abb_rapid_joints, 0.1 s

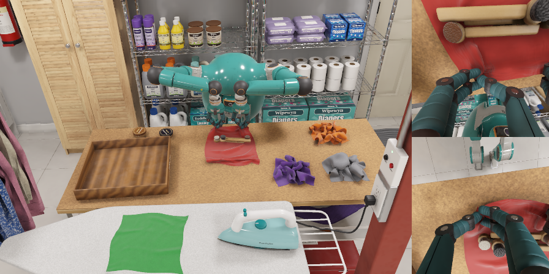R joints 142 65 -93 121 119 -80 -6, 386 -97 47, -12 0 -99, 4 100 -1, 0, tips 0 -6 143, 12 5 145, -12 6 145. L joints 129 51 -74 113 -68 91 -11, 393 32 46, -12 1 -99, -21 -98 1, 0, tips 0 2 142, 12 -7 145, -12 -2 143. Torso joints 334. Base. Camera 1967 -32 1102, -81 -6 -58, -4 100 -5
T_ROB_R: MoveAbsJ [141.7,64.7,-92.6,121.3,118.6,-80.3,-6.1], vmax, fine, tool0;
T_ROB_R: g_MoveTo 0.0;
T_ROB_R: Set_thumb [0.0,-5.8,142.7];
T_ROB_R: Set_index [11.5,5.0,144.5];
T_ROB_R: Set_middle [-11.5,5.6,144.6];
T_ROB_L: MoveAbsJ [128.6,50.9,-74.4,113.0,-68.1,91.3,-11.1], vmax, fine, tool0;
T_ROB_L: g_MoveTo 0.0;
T_ROB_L: Set_thumb [0.0,2.5,141.5];
T_ROB_L: Set_index [11.5,-7.4,145.3];
T_ROB_L: Set_middle [-11.5,-2.1,143.5];
Set_torso [333.8];
Set_base [0.0,0.0,0.0];

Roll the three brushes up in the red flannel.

T_ROB_R: MoveAbsJ [142.3,63.8,-93.2,116.5,122.4,-82.5,-10.2], vmax, fine, tool0;
T_ROB_R: Set_thumb [0.0,9.7,134.2];
T_ROB_R: Set_index [11.5,-7.8,138.4];
T_ROB_R: Set_middle [-11.5,-6.6,139.1];
T_ROB_L: MoveAbsJ [129.5,50.5,-75.0,108.4,-64.7,92.5,-13.5], vmax, fine, tool0;
T_ROB_L: Set_thumb [0.0,-11.5,133.5];
T_ROB_L: Set_index [11.5,7.8,138.0];
T_ROB_L: Set_middle [-11.5,7.4,139.1];
Set_base [0.0,-0.1,0.0];
